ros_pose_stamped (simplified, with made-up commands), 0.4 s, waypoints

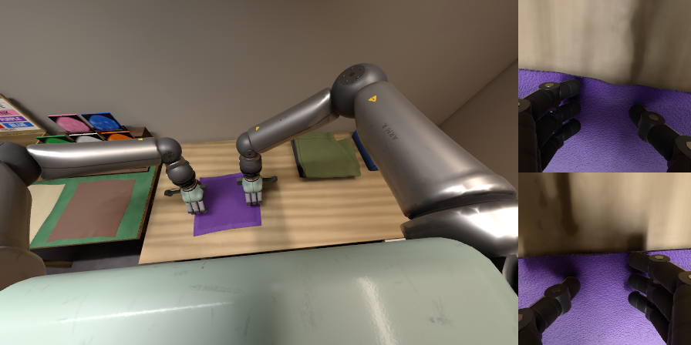R 443 -8 789, -4 -1 -100, -100 -4 4, 48, tips 0 -34 145, 23 32 146, 0 32 146, -23 32 146. L 424 216 789, -5 0 -100, 100 3 -5, 48, tips 0 34 145, 23 -32 146, 0 -32 146, -23 -32 146. Base. Head -5 58. Camera 124 -4 1479, 53 -5 -85, -9 -100 0
right_pose: {position: {x: 0.4433, y: -0.0081, z: 0.7891}, orientation: {x: 0.719, y: -0.694, z: -0.013, w: 0.018}}
right_gripper: {position: 0.0482}
right_thumb: {thumb_x: 0.0000, thumb_y: -0.0341, thumb_z: 0.1448}
right_index: {index_x: 0.0230, index_y: 0.0318, index_z: 0.1465}
right_middle: {middle_x: 0.0000, middle_y: 0.0318, middle_z: 0.1464}
right_ring: {ring_x: -0.0230, ring_y: 0.0316, ring_z: 0.1465}
left_pose: {position: {x: 0.4240, y: 0.2159, z: 0.7892}, orientation: {x: -0.696, y: -0.717, z: 0.018, w: 0.016}}
left_gripper: {position: 0.0482}
left_thumb: {thumb_x: 0.0000, thumb_y: 0.0340, thumb_z: 0.1448}
left_index: {index_x: 0.0230, index_y: -0.0321, index_z: 0.1463}
left_middle: {middle_x: 0.0000, middle_y: -0.0319, middle_z: 0.1464}
left_ring: {ring_x: -0.0230, ring_y: -0.0318, ring_z: 0.1464}
base: {forward: 0.0000, left: 0.0000, turn_left: 0.000}
head: {pan: -0.089, tilt: 1.011}

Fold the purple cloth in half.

right_pose: {position: {x: 0.4430, y: -0.0084, z: 0.7830}, orientation: {x: 0.719, y: -0.695, z: -0.013, w: 0.017}}
right_gripper: {position: 0.0488}
right_thumb: {thumb_x: 0.0000, thumb_y: -0.0340, thumb_z: 0.1449}
right_index: {index_x: 0.0230, index_y: 0.0317, index_z: 0.1464}
right_middle: {middle_x: 0.0000, middle_y: 0.0317, middle_z: 0.1463}
right_ring: {ring_x: -0.0230, ring_y: 0.0315, ring_z: 0.1464}
left_pose: {position: {x: 0.4248, y: 0.2160, z: 0.7817}, orientation: {x: -0.696, y: -0.717, z: 0.018, w: 0.016}}
left_gripper: {position: 0.0486}
left_thumb: {thumb_x: 0.0000, thumb_y: 0.0338, thumb_z: 0.1448}
left_index: {index_x: 0.0230, index_y: -0.0322, index_z: 0.1463}
left_middle: {middle_x: 0.0000, middle_y: -0.0316, middle_z: 0.1465}
left_ring: {ring_x: -0.0230, ring_y: -0.0315, ring_z: 0.1464}
base: {forward: 0.0001, left: 0.0000, turn_left: 0.000}
head: {pan: -0.088, tilt: 1.011}
